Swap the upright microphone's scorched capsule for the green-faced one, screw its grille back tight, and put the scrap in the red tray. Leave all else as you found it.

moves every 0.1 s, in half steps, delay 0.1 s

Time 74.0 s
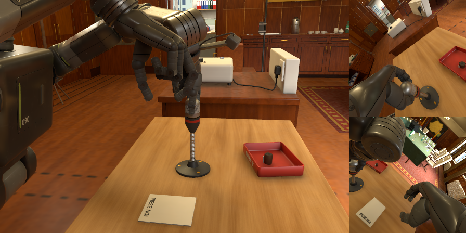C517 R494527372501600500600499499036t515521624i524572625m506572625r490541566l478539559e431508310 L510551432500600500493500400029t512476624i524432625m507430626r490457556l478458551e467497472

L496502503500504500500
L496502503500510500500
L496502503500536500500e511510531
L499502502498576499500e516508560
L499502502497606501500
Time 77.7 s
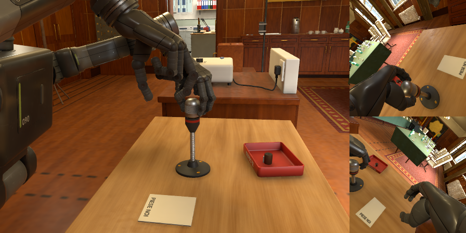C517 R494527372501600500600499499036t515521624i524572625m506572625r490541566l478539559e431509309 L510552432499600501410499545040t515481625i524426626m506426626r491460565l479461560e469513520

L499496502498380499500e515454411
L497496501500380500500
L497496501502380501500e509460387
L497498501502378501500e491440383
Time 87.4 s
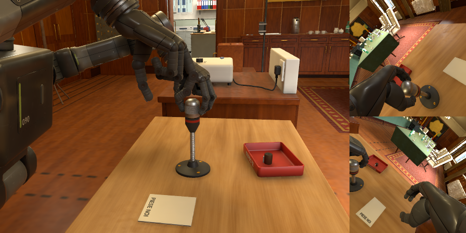C517 R494527372500600500600500499036t515521624i524572625m506572625r490541566l478539559e431508309 L510552432499600500403499523039t515480624i524426625m507426625r490460566l478461560e470510514

L497498501500380500500e512462396
Re500500500 L497498501502378501500e494434386
L496498503502378501500e476416381
L496496503500378500500e474436382
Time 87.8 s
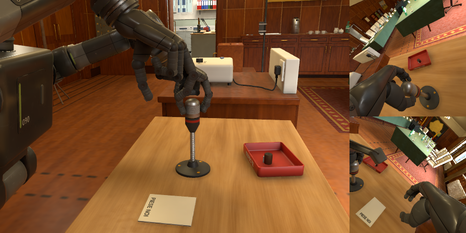C517 R494527372500600500600500499036t515521624i524572625m506572625r490541566l478539559e431508309 L510552432500600500417500444039t515480624i524426625m507426625r490460566l478461560e470499492

L498494504500378500500e491494396
L499496502500382500500t500499500i500501500m500502500e494514404
L499500502500418500500t500495500i500504500m500505500e490504429
Lm500505500
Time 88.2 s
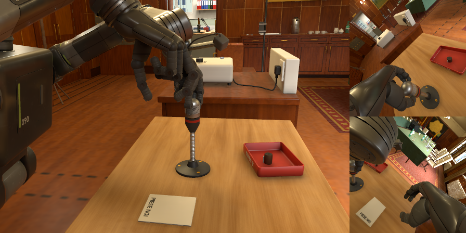C517 R494527372500600500600500499036t515521624i524572625m506572625r490541566l478539559e431508310 L510552432499600500485500401038t515480624i524427625m507427625r490460566l478461560e467497474

Lt500496500i500504500m500505500
Lt500501500i500504500m500500499
L498498504500506500500t501487497i499505499m499507497r500500499l500500499
L496500503500516500500t502469490i498512496m499514494r500500497l501500497e504502509
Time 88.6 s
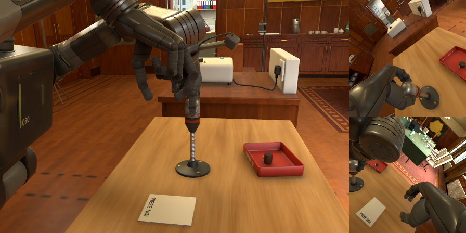C517 R494527372500600500600500499036t515521624i524572625m506572625r490541566l478539559e431508310 L510551432500600500492500400033t515479625i524431625m507429625r490460566l478461560e467496473

L496500503500548500500t503461485i498516495m499518493e515512537
L498498504500586500500t502468489i498514496m500514495r500500497l501499497
L498498504500610500500t502465486i498516495m500517494r500500497l501500497
L498498504500618500500t503461483i497518494m500519493r500500497l500500498
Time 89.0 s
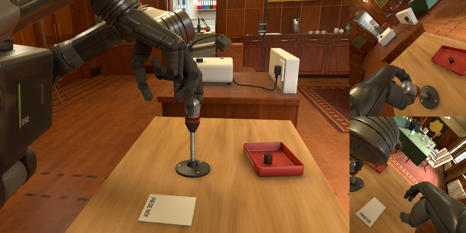C517 R494527372500600501600500499036t515521624i524572625m506572625r490541566l478539559e431508310 L510552432500600500453500412029t516476624i524432625m506431625r490460562l479460556e469496485

L498498504500620500500t504457480i497520493m499521492r500500497l500500498
L500498504500620500500r500500497l500500498
L500498504500620500500t504458481m500520492l500499498e492520611
L500498504498618499500t503461483i498519494m501518492r500499498l500499498
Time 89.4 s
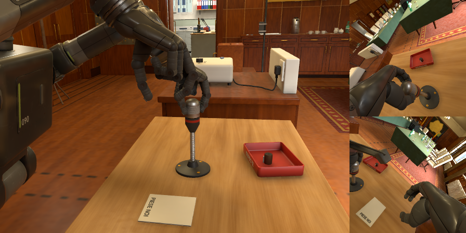C517 R494527372500600501600500499036t515521624i524572625m506572625r490541566l478539559e431508310 L510552432499600500403500474029t516475624i523431625m505431625r491460559l479461553e468498506

L500498504498616499500t502464485i498517495m501516493
L498498504498614499500t501467487i498515495m500515494r499499499l500499499e493552582
L500498504500610500500t500470489i498513496m499514495r499499499
L500498504498604499500m499514495l500499499
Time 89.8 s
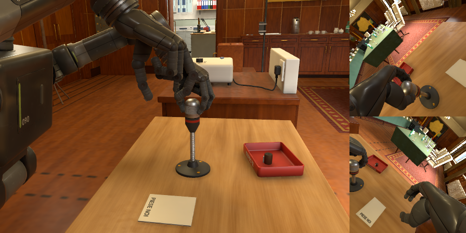C517 R494527372500600500600500499036t515521624i524572625m506572625r490541566l478539559e431508309 L509552432500600501414499551029t516475624i524431625m507431625r490459557l478459551e466507522

L501498503498602499500t500471490r500499499
L501498503498600499500r500498499e521578495
L501498503500600500500t501469489i498515496m500515495e530588468
L501498503499606502500t501468488
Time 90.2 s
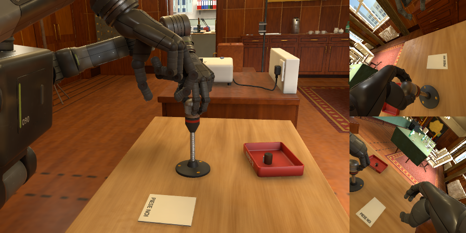C517 R494527372500600500600500499036t515521624i524572625m506572625r490541566l478539559e431508309 L509552432500600501466499594029t516475624i524431625m506431625r490457556l478458551e470521522

L501498503499608502500t500473491i498513497m500513496
L499498502497578501500t500490498i499505499m500505499
L499498502497536501500t500501500i499500500m499500500
L499498502500510500500t500501500i500499500m500499500
